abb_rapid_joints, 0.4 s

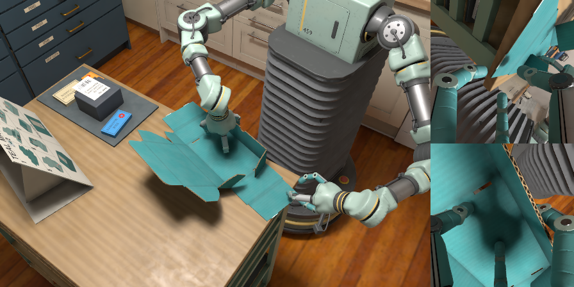R joints 84 14 -96 79 -121 113 94, 481 -53 27, -24 -9 -97, -41 91 2, 81, tips 0 -54 146, 41 22 147, -41 18 145. L joints 35 51 -33 83 -98 96 -48, 476 255 20, 0 -82 -57, 87 -28 41, 50, tips 0 33 146, 29 -17 146, -28 -17 146. Torso joints 315. Base. Camera 1103 551 1031, -44 -46 -77, -71 70 -1
T_ROB_R: MoveAbsJ [83.8,13.6,-95.8,79.4,-120.6,112.6,94.3], vmax, fine, tool0;
T_ROB_R: g_MoveTo 81.1;
T_ROB_R: Set_thumb [0.0,-54.2,146.2];
T_ROB_R: Set_index [40.6,22.4,146.9];
T_ROB_R: Set_middle [-41.0,18.4,145.3];
T_ROB_L: MoveAbsJ [34.8,51.1,-33.1,83.2,-97.7,96.5,-47.6], vmax, fine, tool0;
T_ROB_L: g_MoveTo 50.3;
T_ROB_L: Set_thumb [0.0,33.1,146.2];
T_ROB_L: Set_index [29.1,-16.7,146.5];
T_ROB_L: Set_middle [-28.3,-16.6,146.2];
Set_torso [315.2];
Set_base [0.0,0.0,0.0];

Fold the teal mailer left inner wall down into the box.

T_ROB_R: MoveAbsJ [83.5,12.5,-97.3,76.8,-120.4,113.4,92.5], vmax, fine, tool0;
T_ROB_R: g_MoveTo 66.1;
T_ROB_R: Set_index [21.7,12.3,142.8];
T_ROB_R: Set_middle [-42.9,20.8,147.8];
T_ROB_L: MoveAbsJ [36.9,50.7,-31.3,91.6,-99.2,96.1,-36.9], vmax, fine, tool0;
T_ROB_L: g_MoveTo 51.5;
T_ROB_L: Set_thumb [0.0,34.1,146.4];
T_ROB_L: Set_index [29.0,-16.5,146.6];
T_ROB_L: Set_middle [-29.5,-17.4,146.4];
Set_base [0.1,0.1,0.0];
